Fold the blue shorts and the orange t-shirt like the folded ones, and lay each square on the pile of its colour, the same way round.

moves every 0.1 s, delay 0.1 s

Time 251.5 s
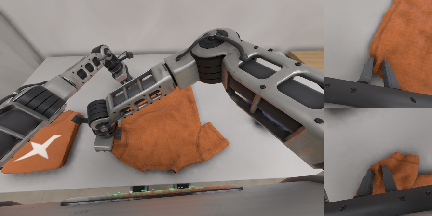C554 R451617288476597500498499600022e528536305 L466617369544589513528500404022e425561293 E496555

L500502497
R500503499499500500494 L500502497500500500494
hold
R501503500499500500497 L500503498499500500497
L500503498
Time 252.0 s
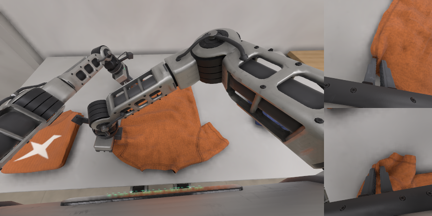C554 R451617288475597500498500600011e529536305 L466617369544589513528501404010e424562292 E496555

R501503500500500499500 L501502498500500501495
L501502497
hold
L499503499
hold
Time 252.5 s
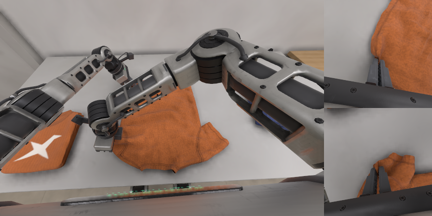C554 R451617288476597500498500600007e529536305 L466617368543589513528501404003e423563291 E496555

hold
hold
R501502500 L499503500499500500500
hold
R500503500
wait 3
R501501500
R501498500 L500501499500499501500
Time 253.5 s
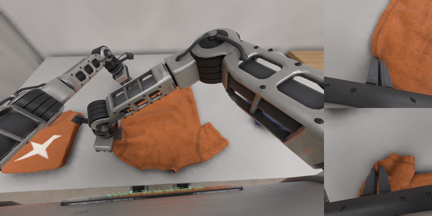C554 R451617288476597500498500600007e528536305 L466617368544589513528500404003e423562291 E496555

R501494500499500501500 L500499499501499503500
R502488500499500502500 L500496500501500503500
R504483500500500503495 L501492500501500504500
R506481500500500503500 L502490500502500505500
R508480500500500502500 L503489500502499506500
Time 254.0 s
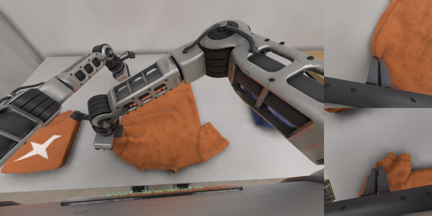C554 R452611287473596499498500600005e532533306 L467615367538591515528504404003e422562291 E496555

R509480500500500503500 L504490501502499507500
R511483500499500505500 L505491501503499508500
R514485501499500507500 L506491500504499509500
R517485501500500508500 L507492500504499510500
R519485500500500508500 L509492500504499511500
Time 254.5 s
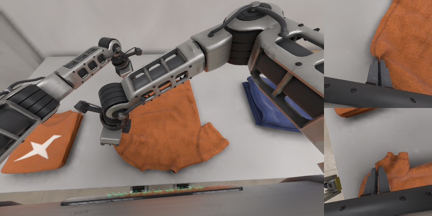C554 R459601288464593499498500600005e542528309 L469609367524595521529514405003e422559292 E496555

R522487500499500509500 L512492501505499512500
R524489500499500509500 L513493501505499512500
R525492500499500509500 L513496500505498512500
R524495500500500509500e540503497 L512496500505498511500
R523498500500500509500e539504495 L512498500505498511500
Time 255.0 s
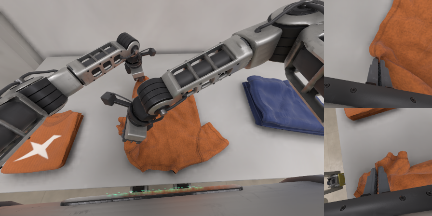C554 R472595288448585499498500600005e564527310 L476606367502595530527528408003e428556295 E496555

R523501500499500509500 L511500501505498511500
R523505501499500509500 L511502501505498510500
R523507501500500510500 L511503500504497510500
R523509500500500510500 L511504500504497510500
R523511500500500510500 L511504500505497510500
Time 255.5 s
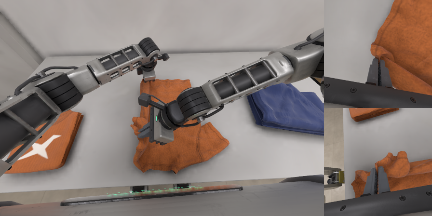C554 R486597288432573498498500600005e591535302 L483606368479590538524542413003e440555298 E496555

R521512500499500510500 L510504500505497510500
R519512500499500509500 L509505500505497510500e524493503
R518513501500500509500 L508506500504497509500e524492502
R516514501500500509500 L508507500503497508500e524496499
R514514500500500508500 L507508500503498507500e523498499
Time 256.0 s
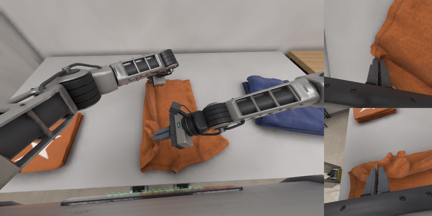C554 R496603288421561498498500600005e604540292 L487609368463582543520552417003e451553299 E496555

R512514500500500507500 L506507501503498506500
R510513500500500506500 L504506500502498505500
R508511500500500504500 L504505500502499504500
R505507500499500503500 L502503500502499503500e511497499
R502504501 L501502500
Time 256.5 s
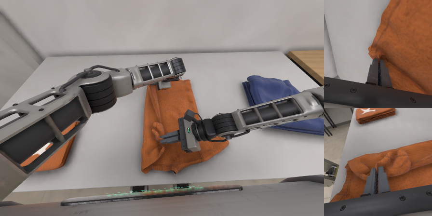C554 R501610288414551498498501600005e609543287 L490613368453576545517558421003e463552297 E496555

R501502501
hold
hold
R499498500 L499500500500500501500
R497495500500500501500 L499498500
R495490500 L498495501500499502500
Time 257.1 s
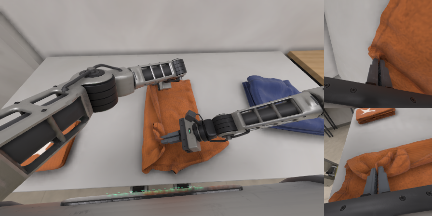C554 R501610288414550498498501600005e609543287 L490613368452575545517559421003e464552297 E496555

R493487499500500501500 L496494501500499503500
R492487499501500501500 L496494501500499503500
R491488499501500502500 L496494501500498503500
R492491500500500502500 L496495501500498504500
R492493500 L496496501500499504500
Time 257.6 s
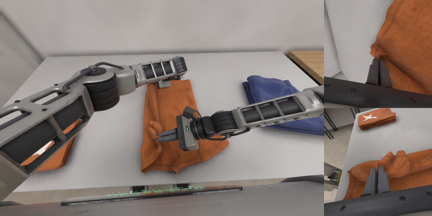C554 R498604288413548498498500600005e609543287 L488610368448573544516559421003e465550297 E496555

R492496500500500502500 L496498501500499503500
R492499499500500502500 L496499501500499503500
R493501499500500502500 L496501501500499503500
R493503500500500503500 L496502501500499503500
R493505500500500503500 L496503501
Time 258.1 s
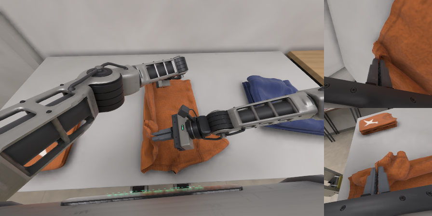C554 R493603288411545498498500600005e607548287 L485609369442570542514560421003e470551296 E496555

R494507499500500502500 L496504500501499502500
R494509498500500502500 L495505500501499502500
R495510499500500502500 L496505500500499502500
R496508499500500502500 L497504501
R498506500 L499502501500500501500
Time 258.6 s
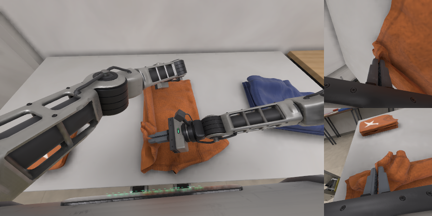C554 R490607287409541498498500600005e605554286 L483611369439567541513560422003e472552294 E496555

R499503500
L500501500
hold
hold
R499497500500500498500 L500499500499501498500
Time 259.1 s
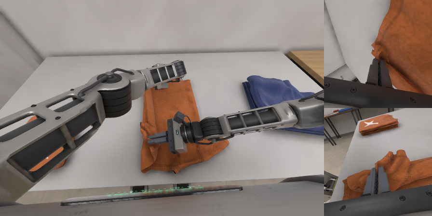C554 R489608287409540498498499600005e605555286 L483612369438567541513561422003e473552294 E496555

R497493500500500496500 L499497500499502496500
R492488500500499492500 L495495500498503492500
R489483500500499489500 L494493500496504487500
R487482499500500487500 L494491500495505484500
R485483499500500486500 L494491499495506483500
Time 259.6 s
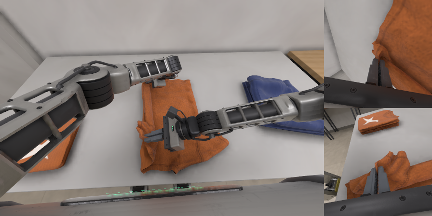C554 R486603287414551498497500600005e602552290 L482610369449575541517556419003e458550299 E496555

R484486500500500485500 L493493499495506483500
R483490500500500485500 L492495500495506484500
R483494500500500486500 L493497500495505484500
R483498500501500486500 L493499499495504485500
R482501500501500487500 L492500499495503487500
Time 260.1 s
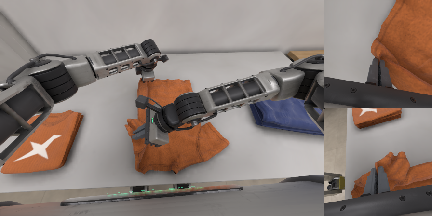C554 R477596287433574498497501600005e581545304 L478606368483591537523540411003e433548300 E496555

R481502500500500487500 L492501500495502489500
R480504500500500487500 L493502500495502490500
R479507500501500488500 L492503499495502490500
R478510500501500488500 L491504499495502489500
R478512500500500488500 L491505500496502489500
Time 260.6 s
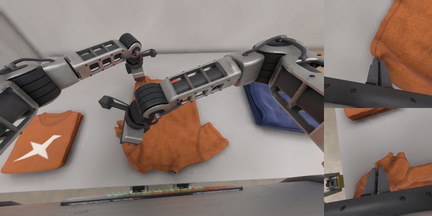C554 R467598287451587498497500600005e562541309 L474607368502596529526527407003e426550297 E496555

R479513500500500489500 L492506500496501490500
R481514500500500490500 L492506499496501492500
R486511500501500493500 L495504500497501494500
R491507499501500496500 L497503500498501496500
R496503500500500498500
